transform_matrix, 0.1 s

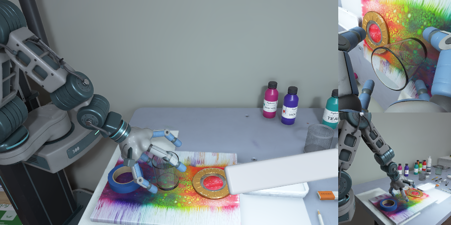R 500 14 90, 54 32 -78, -83 34 -44, 134, tips 0 -77 158, 76 0 158, 0 77 158, -76 0 158. Camera 824 -513 634, -42 75 -51, 89 44 -8
matrix: -0.120 -0.830 0.544 0.500 -0.886 0.337 0.319 0.014 -0.448 -0.444 -0.776 0.090; gripper: 0.134; thumb: 0.000 -0.077 0.158; index: 0.076 0.000 0.158; middle: 0.000 0.077 0.158; ring: -0.076 0.000 0.158

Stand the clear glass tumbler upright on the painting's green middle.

matrix: -0.119 -0.831 0.544 0.494 -0.886 0.336 0.319 0.010 -0.448 -0.444 -0.776 0.128; ring: -0.077 0.000 0.158
